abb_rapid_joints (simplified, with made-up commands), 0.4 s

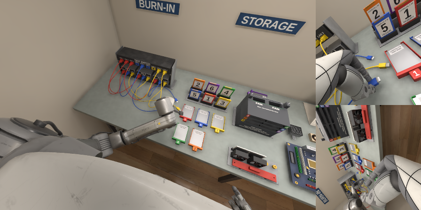R joints -62 18 4 143 95 -39 74, 230 -224 199, 62 71 32, 49 -4 -87, 9, tips 16 33 135, 16 68 135, 7 47 80, -11 44 71. L joints 13 17 -42 101 -10 -75 58, 566 124 39, 2 -3 -100, -99 -14 -2, 2, tips 17 -38 134, 17 -64 135, 7 -49 68, -11 -46 60. Torso joints 902. Base. Head 22 55. Camera 118 27 746, 53 22 -82, 38 -93 0
T_ROB_R: MoveAbsJ [-61.9,17.5,3.6,143.0,95.3,-39.1,74.3], v10, fine, tool0;
T_ROB_R: g_MoveTo 8.6;
T_ROB_R: Set_thumb [15.6,32.6,134.5];
T_ROB_R: Set_index [16.4,68.2,135.3];
T_ROB_R: Set_middle [7.2,46.7,80.1];
T_ROB_R: Set_ring [-10.7,43.8,70.9];
T_ROB_L: MoveAbsJ [12.5,16.8,-41.6,101.5,-9.6,-75.2,57.5], v10, fine, tool0;
T_ROB_L: g_MoveTo 2.0;
T_ROB_L: Set_thumb [16.5,-38.3,134.0];
T_ROB_L: Set_index [16.8,-64.5,135.3];
T_ROB_L: Set_middle [7.3,-48.5,67.8];
T_ROB_L: Set_ring [-11.0,-46.3,60.0];
Set_torso [902.4];
Set_base [0.0,0.0,0.0];
Set_head [22.0,54.9];

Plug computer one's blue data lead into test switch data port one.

T_ROB_R: MoveAbsJ [-61.9,17.5,3.6,143.0,95.3,-39.1,74.2], v10, fine, tool0;
T_ROB_R: Set_thumb [15.4,32.4,133.9];
T_ROB_R: Set_index [16.4,68.0,135.3];
T_ROB_R: Set_middle [7.1,46.8,80.2];
T_ROB_R: Set_ring [-10.7,43.9,70.6];
T_ROB_L: MoveAbsJ [10.7,17.2,-40.4,104.3,-10.7,-77.4,58.7], v40, fine, tool0;
T_ROB_L: g_MoveTo 0.0;
T_ROB_L: Set_thumb [21.4,-74.8,115.3];
T_ROB_L: Set_index [24.8,-28.2,115.5];
T_ROB_L: Set_middle [7.2,-48.3,68.0];
T_ROB_L: Set_ring [-10.9,-46.1,60.3];
Set_base [0.2,0.0,0.0];
